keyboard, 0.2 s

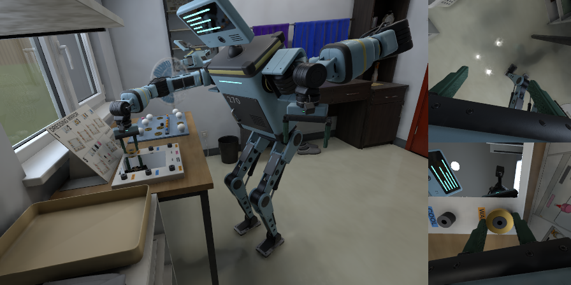R -453 423 1004, 0 100 1, -89 0 -45, 47. L 271 302 669, 1 100 0, -86 1 52, 110. Base. Camera 474, -3 39 92, 100 9 0

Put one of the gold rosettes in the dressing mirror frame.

R> f4 x9
